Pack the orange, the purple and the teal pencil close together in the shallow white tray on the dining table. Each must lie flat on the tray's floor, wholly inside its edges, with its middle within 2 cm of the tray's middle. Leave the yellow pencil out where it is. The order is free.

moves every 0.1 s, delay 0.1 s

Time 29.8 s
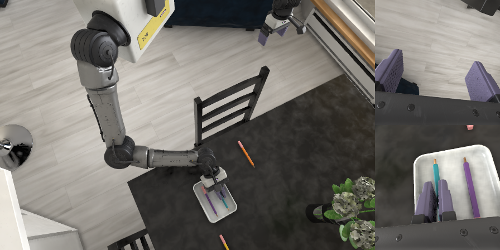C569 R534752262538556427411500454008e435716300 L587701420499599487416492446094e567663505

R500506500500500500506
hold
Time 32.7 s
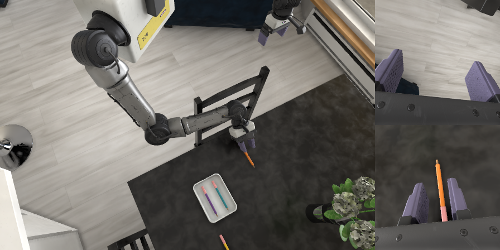C569 R564745310535562430411500455030e468721325 L587701420499599487416492446094e567663505

R505521491
R503516494
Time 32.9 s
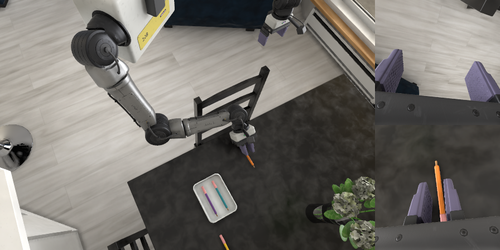C569 R565750307535562430411500455021e468721325 L587701420499599487416492446094e567663505

R502513497
R501511498
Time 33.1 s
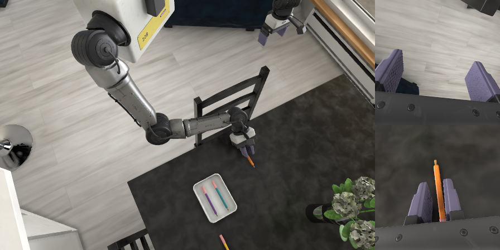C569 R566753306535562430411500455021e469721325 L587701420499599487416492446094e567663505

R500507500
R500503500
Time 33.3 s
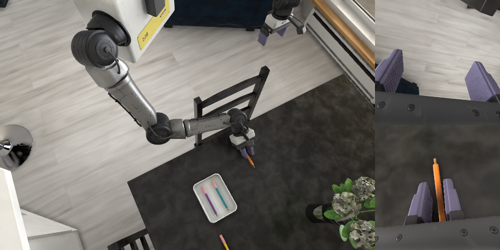C569 R566755306535562430411500455021e469721325 L587701420499599487416492446094e567663505

hold
R500500500500499500480
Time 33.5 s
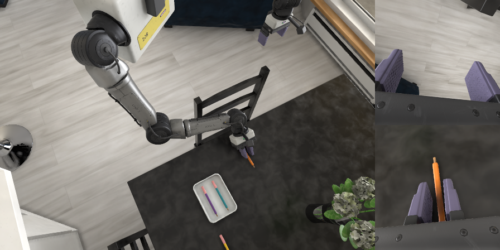C569 R566755306535562430411500455021e469721325 L587701420499599487416492446094e567663505

hold
R499500500500500500500
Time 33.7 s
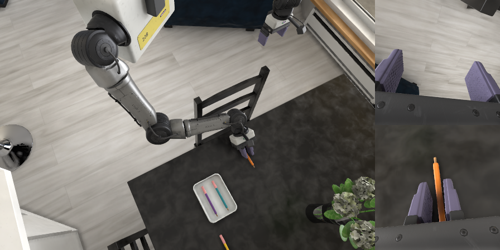C569 R566755306536562430411500454021e469721325 L587701420499599487416492446094e567663505

hold
hold
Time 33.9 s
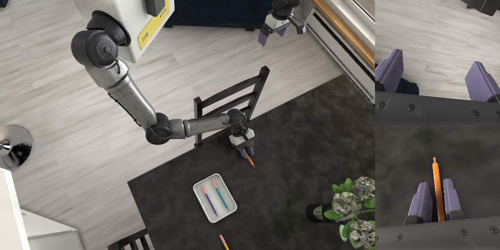C569 R566755306536562430411500454016e469721325 L587701420499599487416492446094e567663505

hold
hold
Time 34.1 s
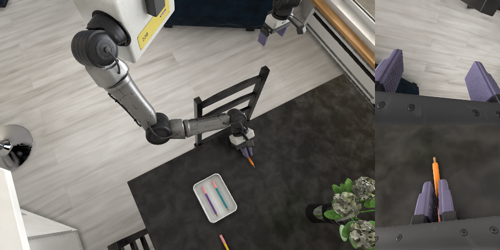C569 R566755306536562430411500454008e469721325 L587701420499599487416492446094e567663505

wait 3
R501488500
R500475498
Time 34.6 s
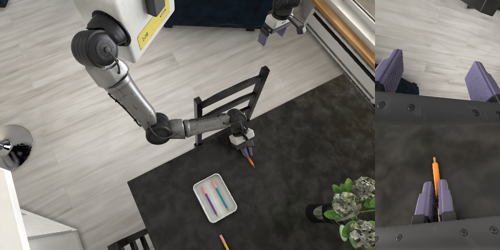C569 R566755306536562430411500454008e469721325 L587701420499599487416492446094e567663505

R496463492
R489461485
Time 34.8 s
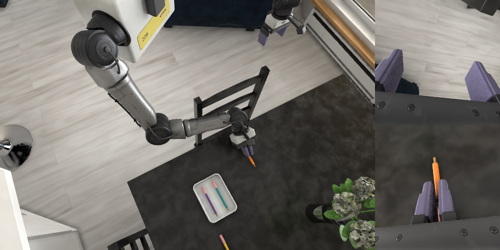C569 R566751306536562430411500454008e469721324 L587701420499599487416492446094e567663505

R479472473
R471488463
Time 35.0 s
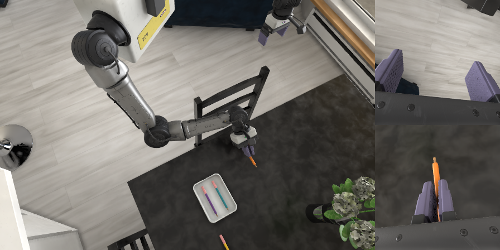C569 R564742304536562430411500454008e467720320 L587701420499599487416492446094e567663505

R466498458
R466500457
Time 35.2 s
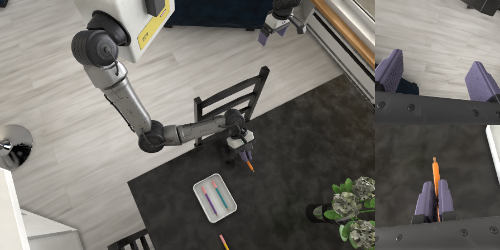C569 R558739296536562430411500454008e461719315 L587701420499599487416492446094e567663505

R467501458e464496477
R467501457e464495479
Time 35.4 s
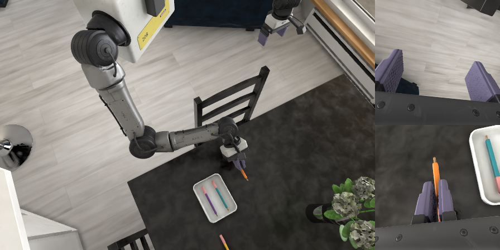C569 R551739288536562430411500454008e454719309 L586701420499599487416492446094e567663505

R466501458
R467500458
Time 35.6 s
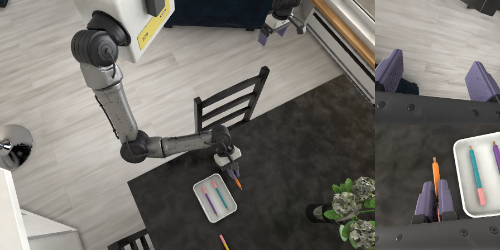C569 R544740279536562430411500454008e446718305 L587701420499599487416492446094e567663505

R470501462
R474501466
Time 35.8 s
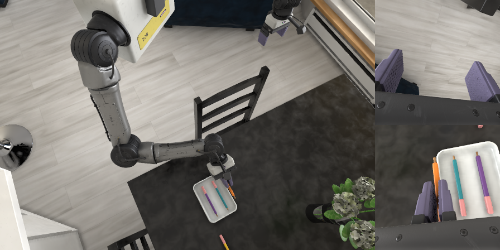C569 R537740270536562430411500454008e439715300 L586701420499599487416492446094e567663505

R480501475
R486500483
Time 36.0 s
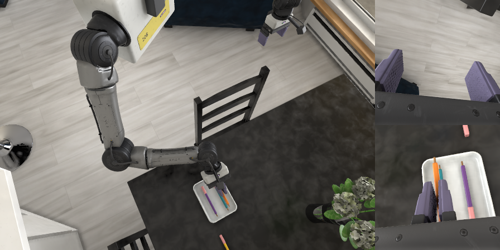C569 R532740263536562430411500454008e433713297 L586701420499599487416492446094e567663505

R494500492
hold
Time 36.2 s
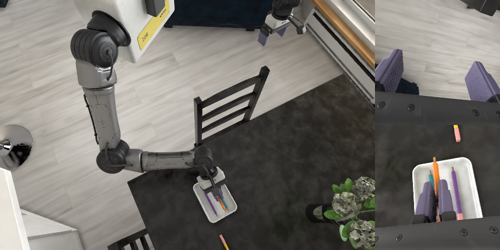C569 R529740259536562430411500454008e430711295 L586701420499599487416492446094e567663505

hold
R500500501
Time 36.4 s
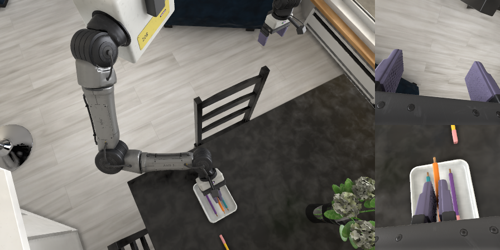C569 R528740259536562430411500454008e430711295 L587701420499599487416492446094e567663505

R499501500
R500509500
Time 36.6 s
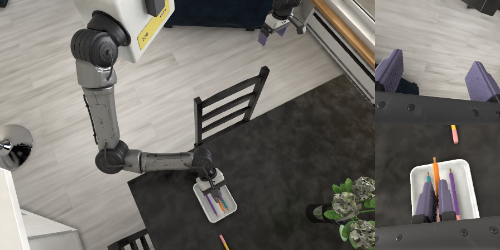C569 R528740259536562430411500454008e430711295 L587701420499599487416492446094e567663505

R500518500
R500524501
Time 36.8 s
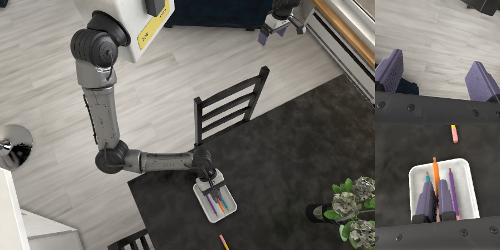C569 R528742259536562430411500454008e430711295 L587701420499599487416492446094e567663505

R500525501
R500521500
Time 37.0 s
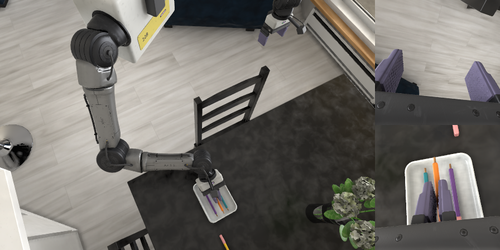C569 R528747259536562430411500454008e430713296 L587701420499599487416492446094e567663505

R500516500
R500511500
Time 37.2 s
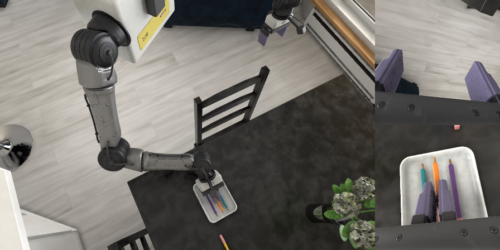C569 R528751259536562430411500454008e431714298 L587701420499599487416492446094e567663505

R500509500500500500510
R500505500500500500506
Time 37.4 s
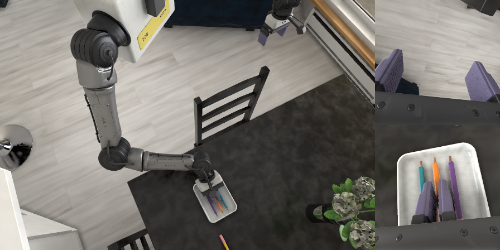C569 R528753259536562430411500454008e431714298 L587701420499599487416492446094e567663505

hold
hold
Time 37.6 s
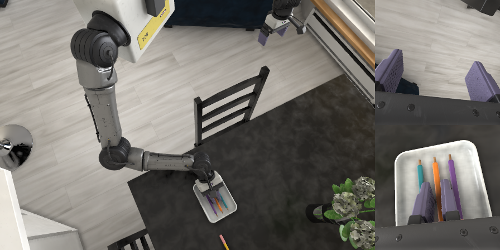C569 R528754259536562430411500454018e431715299 L587701420499599487416492446094e567663505

hold
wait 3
R500493500
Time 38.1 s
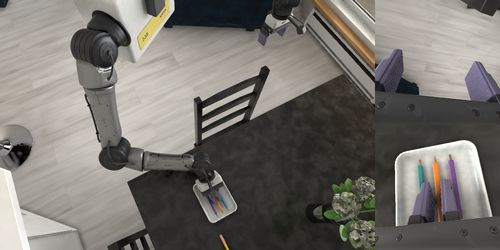C569 R528754259536562430411500454014e431715299 L587701420499599487416492446094e567663505

R500487500500500500540
R500488499500500500540
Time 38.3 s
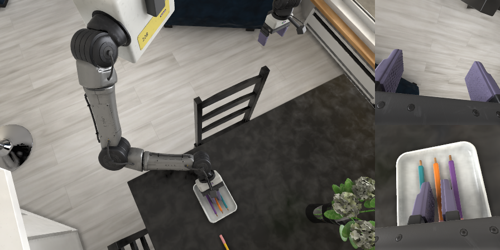C569 R528753259536562430411500454014e431715299 L587701420499599487416492446094e567663505

R500495499500500500540
R500500500500500500540
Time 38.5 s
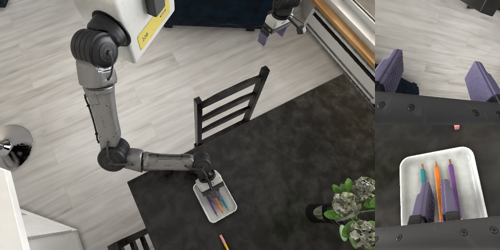C569 R528750259536562430411500454015e431714298 L587701420499599487416492446094e567663505

R500501501500500500540
R500500500500500500540
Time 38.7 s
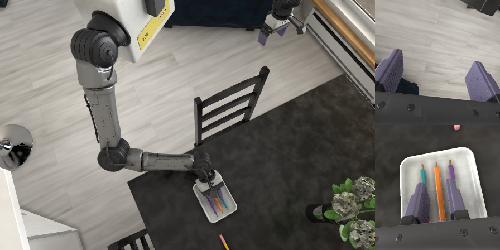C569 R528751259536562430411500454033e430714297 L587701420499599487416492446094e567663505

R500500500500500500532
hold
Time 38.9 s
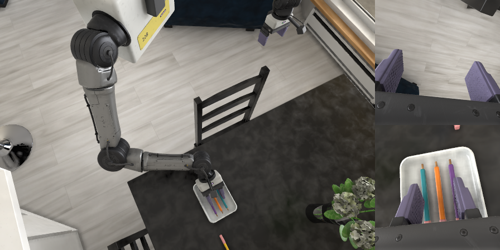C569 R528751259536562430411500454051e430714298 L587701420499599487416492446094e567663505

hold
hold
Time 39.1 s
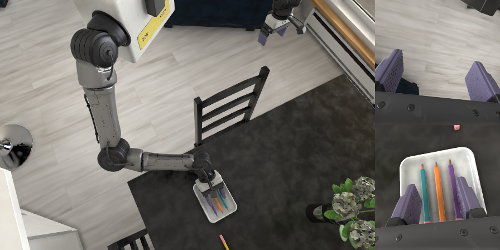C569 R528751259536562430411500454056e430714298 L587701420499599487416492446094e567663505

hold
hold
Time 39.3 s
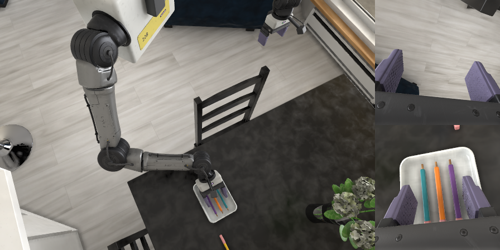C569 R528751259536562430411500454069e431714298 L587701420499599487416492446094e567663505

R500501500
R500505500
R500509500
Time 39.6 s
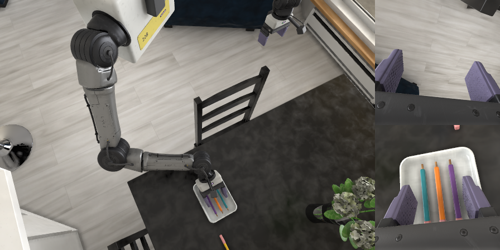C569 R528751259536562430411500454069e431714298 L587701420499599487416492446094e567663505

R500509501
R500507500
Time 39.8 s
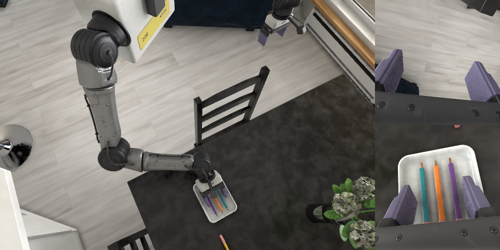C569 R528752259536562430411500454069e431714298 L587701420499599487416492446094e567663505

hold
hold
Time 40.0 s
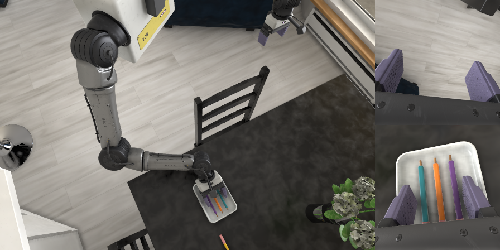C569 R528754259536562430411500454069e431715299 L587701420499599487416492446094e567663505

R500500500
R500500500500500500463
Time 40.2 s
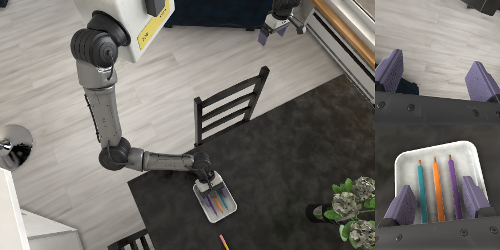C569 R528754259536562430411500454069e431715299 L587701420499599487416492446094e567663505

hold
hold
hold
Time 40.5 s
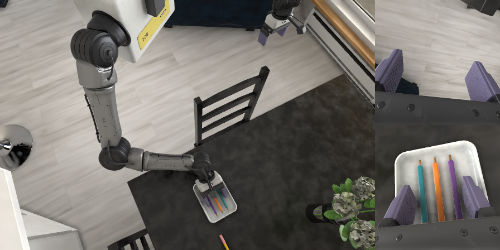C569 R528754259536562430411500454069e431715299 L587701420499599487416492446094e567663505

hold
hold
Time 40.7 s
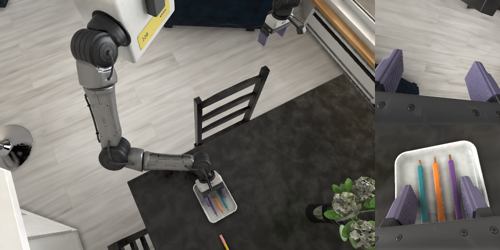C569 R528754259536562430411500454060e431715299 L587701420499599487416492446094e567663505

hold
hold
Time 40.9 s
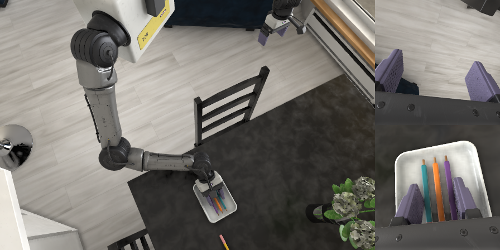C569 R528754259536562430411500454042e431715299 L587701420499599487416492446094e567663505

hold
hold
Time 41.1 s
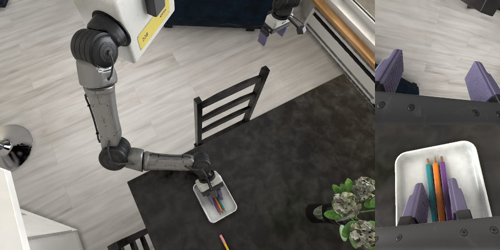C569 R528754259536562430411500454032e431715299 L587701420499599487416492446094e567663505

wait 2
R500490500500500500513
R500479501500500500540e497497497
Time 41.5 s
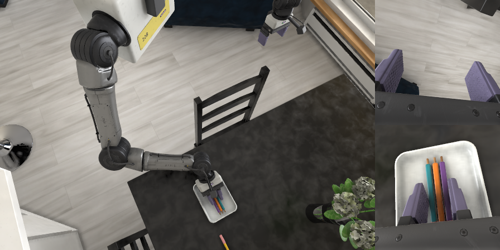C569 R528754259536562430411500454032e431715299 L587701420499599487416492446094e567663505

R499469502500500500540
R497465506500500500540
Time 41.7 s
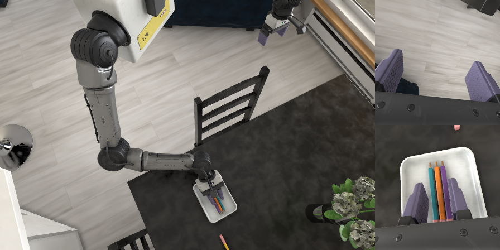C569 R528749259536562430411500454032e430714298 L587701420499599487416492446094e567663505

R493461512500500500540
R490462517500500500540
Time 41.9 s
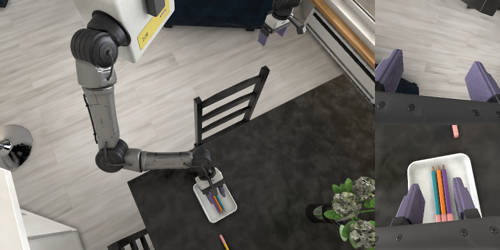C569 R527741261536562430411500454049e429712296 L587701420499599487416492446094e567663505

R490467520500500500540
R491472518
